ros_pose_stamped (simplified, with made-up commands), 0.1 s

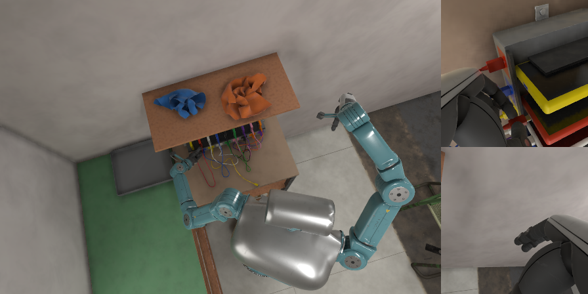R 472 -23 654, 0 0 -100, 100 0 0, 96, tips 15 -12 123, 21 106 124, 4 106 125. L 316 548 94, 94 -34 1, -2 -4 100, 1, tips 19 -35 106, 18 -58 108, 6 -45 63. Base. Camera -89 114 1653, 27 21 -94, 39 -92 -9
right_pose: {position: {x: 0.4722, y: -0.0229, z: 0.6539}, orientation: {x: -0.707, y: -0.708, z: 0.002, w: 0.000}}
right_gripper: {position: 0.0960}
right_thumb: {thumb_x: 0.0150, thumb_y: -0.0120, thumb_z: 0.1231}
right_index: {index_x: 0.0212, index_y: 0.1056, index_z: 0.1243}
right_middle: {middle_x: 0.0040, middle_y: 0.1063, middle_z: 0.1253}
left_pose: {position: {x: 0.3158, y: 0.5484, z: 0.0936}, orientation: {x: 0.584, y: 0.393, z: 0.422, w: 0.571}}
left_gripper: {position: 0.0014}
left_thumb: {thumb_x: 0.0188, thumb_y: -0.0351, thumb_z: 0.1062}
left_index: {index_x: 0.0184, index_y: -0.0580, index_z: 0.1077}
left_middle: {middle_x: 0.0062, middle_y: -0.0450, middle_z: 0.0633}
base: {forward: 0.0000, left: 0.0000, turn_left: 0.000}

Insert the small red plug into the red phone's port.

right_pose: {position: {x: 0.4724, y: -0.0228, z: 0.6539}, orientation: {x: -0.707, y: -0.707, z: 0.002, w: 0.000}}
left_pose: {position: {x: 0.3187, y: 0.5495, z: 0.0946}, orientation: {x: 0.584, y: 0.399, z: 0.419, w: 0.570}}
left_gripper: {position: 0.0000}
left_thumb: {thumb_x: 0.0193, thumb_y: -0.0436, thumb_z: 0.1022}
left_index: {index_x: 0.0199, index_y: -0.0495, index_z: 0.1027}
left_middle: {middle_x: 0.0062, middle_y: -0.0451, middle_z: 0.0638}
base: {forward: 0.0001, left: 0.0001, turn_left: 0.000}
